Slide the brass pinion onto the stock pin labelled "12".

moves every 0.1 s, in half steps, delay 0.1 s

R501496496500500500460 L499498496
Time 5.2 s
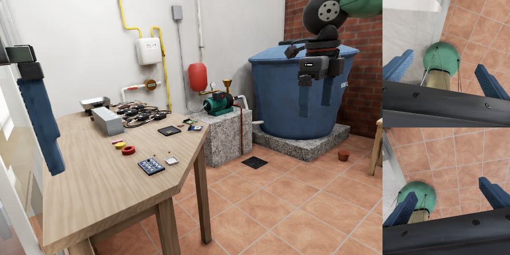C519 R574544381500600500579500561110e685458325 L458522281500600500579500562110e365494201

R501496496500528500460
R501496496500572500460
R501496496500592500500
R501496496500588500461
R501496496500560500500
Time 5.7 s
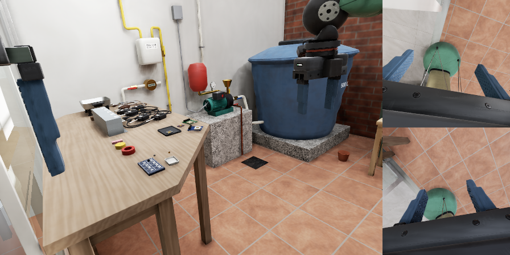C519 R575544381500600500599500517059e684456325 L458522281500600500579500562110e365494201

R501496496500526500500
hold
hold
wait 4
R503494496
R503492494
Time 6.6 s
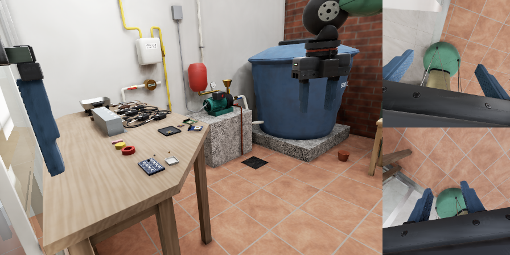C519 R574544381500600500600500498050e683454325 L458522281500600500579500562110e365494201

hold
hold
hold
Re495506509
Re501526510
Re506544511
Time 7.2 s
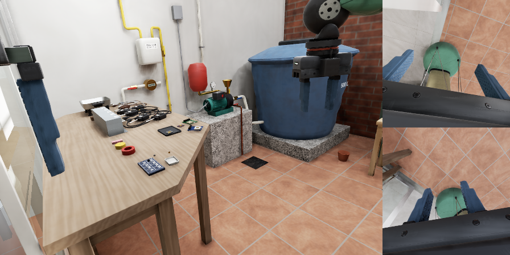C519 R575543380500600500600500498050e684454325 L458522281500600500579500562110e365494201

Re506548511
Re503542510
R506502497503500504500e504532503
R508512501505500507500e509516495
R511520505508500511500e507500491
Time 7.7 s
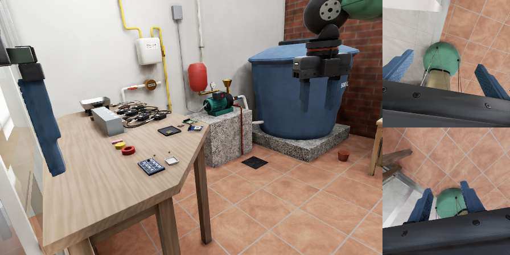C519 R575544380499600500600501498050e688467325 L458522281500600500579500562110e365495201

R511528507508500515500e506484487
R513532510508500517500e508478485 L500496498
R504538516509500519500e511522492
R482548529511496519500e511586511
R464546533508494515500e505636526
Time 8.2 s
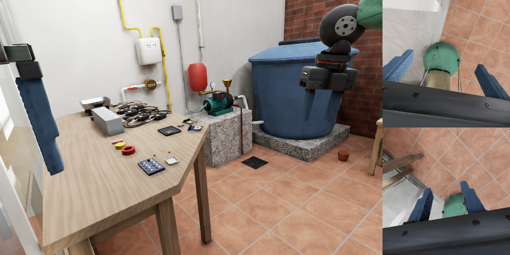C519 R577552384485599507599515499050e691463320 L457521281500600500579500562110e365494201

R461528525505494507500e498664529
R464510515502496502500
R465502511502496498500 L499498494
R465502511500496498500e465680523
R463502511500496498500e451650527
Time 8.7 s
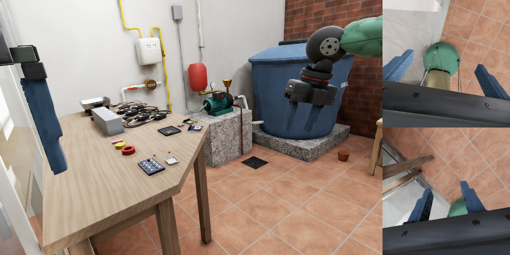C519 R567560391479597509598521504050e690497325 L458522281500600500579500562110e365494201

R452504516499494496500e430640535
R435508525499492494500
R421510530501490494500
R410512536501490494500
R402512539499488492500
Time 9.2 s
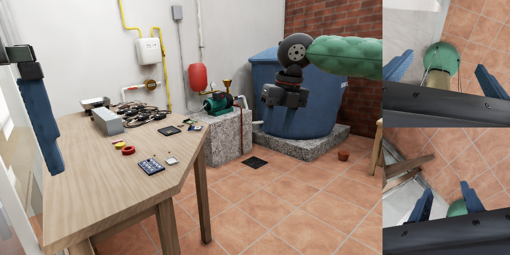C519 R553562397482598507598518510050e672530334 L458522281500600500579500562110e365494201

R394512540499486492500
R396512540501488492500
R397514542501488494500
R399514542499488494500
R399514542499488492500
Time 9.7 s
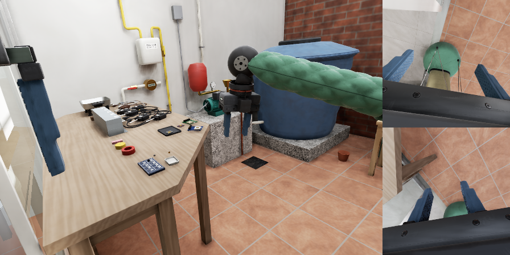C519 R526567408488599504597511521050e640547347 L458522281500600500579500562110e365494201

R399514542501486492500
R401514541501486494500
R401514541501488494500
R399514542499488494500
R403514541499488494500
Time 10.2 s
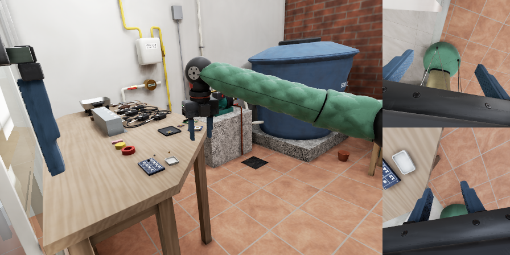C519 R499571419494600501595505532050e607549356 L458522281500600500579500562110e365494201

R412512538501490494500
R429510531501492496500
R450506521502494498500
R468504514502496498500
R479502509
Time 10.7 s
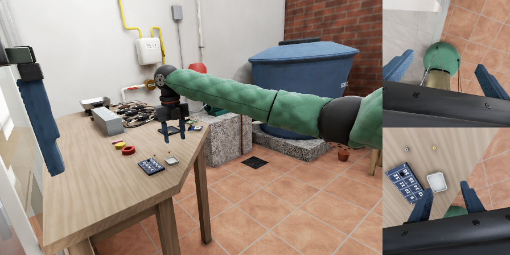C519 R478575428499600500591501540050e582544359 L457522281500600500579500562110e365494202

R487500506500498500500
hold
hold
hold
hold
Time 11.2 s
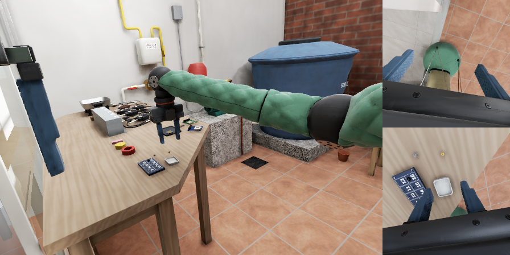C519 R474575430500600500591500542050e577543359 L458522281500600500579500562110e365494201

hold
hold
R500498500
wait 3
R497502506502500500470
R492512517
R486528534500502500500
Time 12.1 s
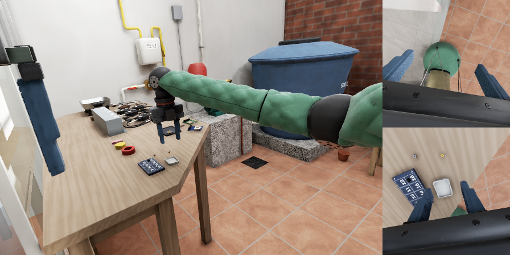C519 R474576431500600500591500542046e577543359 L458522281500600500579500562110e365494202

R482540547
R482548545500502500500e429482497
R486546530e441486496
R492540517
R499532504
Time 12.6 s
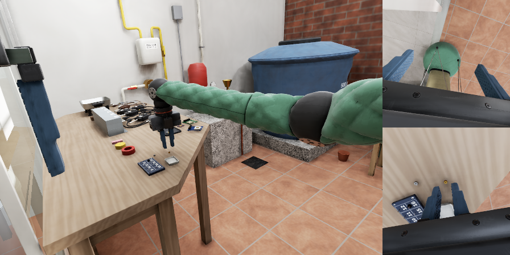C519 R470587442500600499591500541020e566540358 L457522281500600500579500562110e365494202

R502518498
R501506496
hold
R500498498
hold
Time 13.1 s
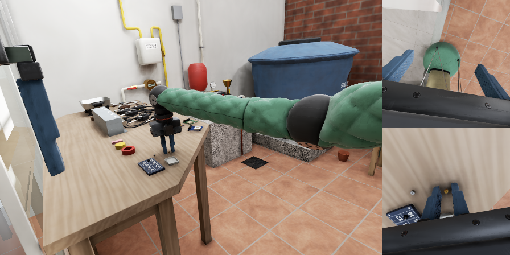C519 R470592442500600500591500541020e565542358 L458522281500600500579500562110e365494201

hold
R502494498500502500480
hold
hold
hold
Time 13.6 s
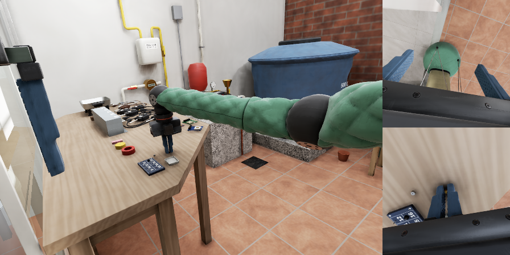C519 R470592443500600500592500540006e565542358 L458522281500600500579500562110e365494202

hold
R499486496
R497472494
R490452487
R479446477
R456460455
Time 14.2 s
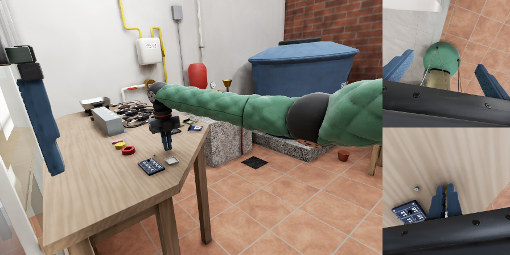C519 R469588442500600500592500540006e565540358 L458522281500600500579500562110e365494202

R435482436
R426496427
R433498436
R442500443e450502486
R458502455
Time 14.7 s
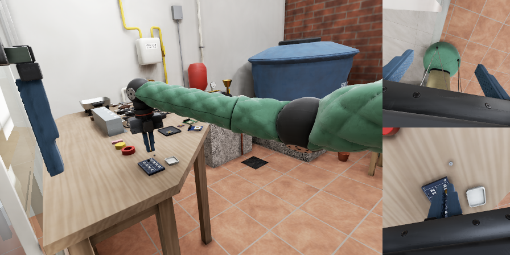C519 R453583427500600500592500540006e558543356 L457522281500600500579500562110e365494202

R474508471
R488516483
R499514496
R502506498
R502500498
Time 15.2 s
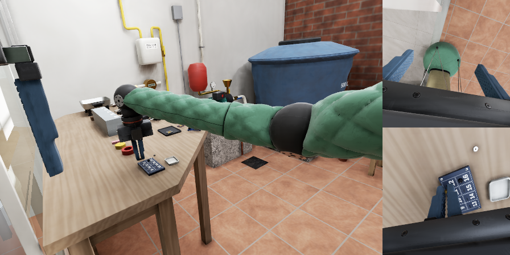C519 R447586421500600500592500540006e554544354 L457522281500600500579500562110e365494202

hold
hold
R500496500
hold
hold
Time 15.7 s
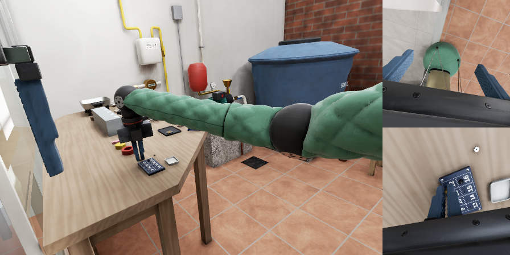C519 R447587421500600500592500540006e554545354 L457522281500600500579500562110e365494201

R502498498
R502500500
R502502500
R502502500
R502502498
R502502498
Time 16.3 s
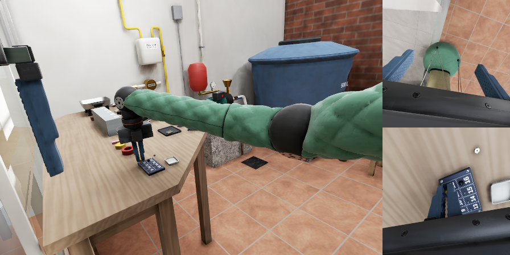C519 R447588421500600500592500540006e554545354 L457522281500600500579500562110e365494202

hold
hold
hold
R502500498
R502502498
R502504498
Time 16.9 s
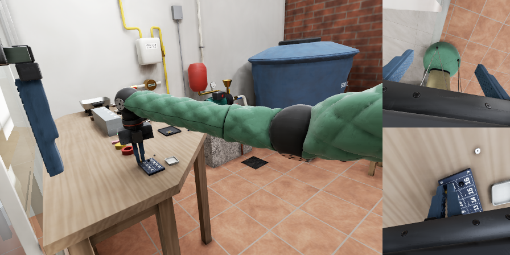C519 R447589421500600500592500540006e554545354 L457522281500600500579500562110e365494202

R502504498
R502504498
hold
hold
hold
R502498498500500500510
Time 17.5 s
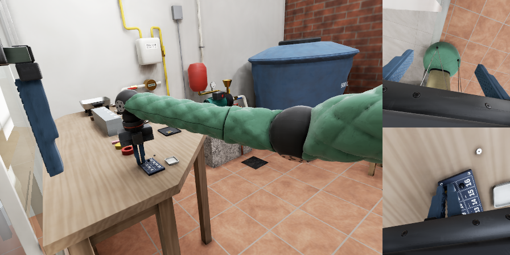C519 R447590421500600500592500540006e554546353 L457522281500600500579500562110e365494202

R502498498500500500508
hold
hold
R500488498
R500476498
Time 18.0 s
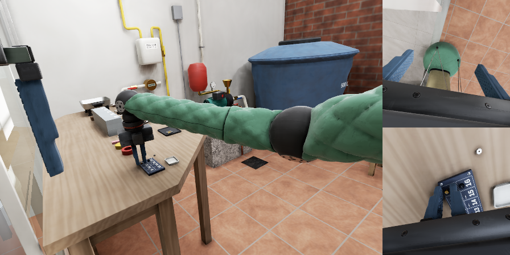C519 R447590421500600500592500540014e554546353 L457522281500600500579500562110e365494202

R502454498
R502430498
R502416498
R502418498
R502430500
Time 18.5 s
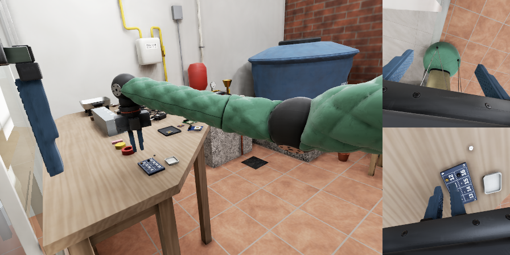C519 R447576421500600500592500540014e554541355 L457522281500600500579500562110e365494202

R500444500
R502464498e480476503
R502480498e484482500
R502488498
hold
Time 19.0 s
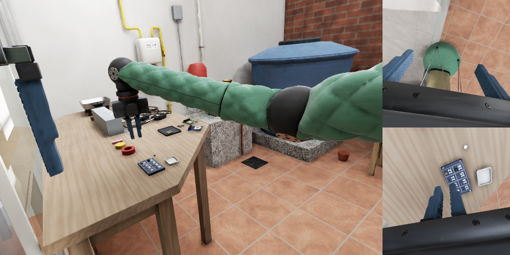C519 R447565421500600500592500540014e554536357 L457522281500600500579500562110e365494202

hold
hold
hold
hold
hold
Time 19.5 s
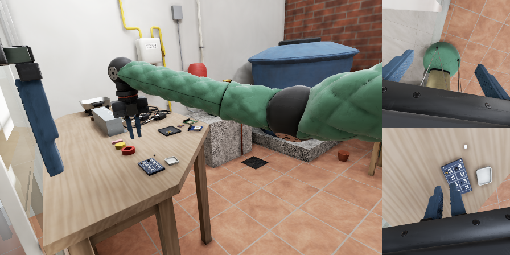C519 R447565421500600500592500540014e554536357 L457522281500600500579500562110e365494202

hold
hold
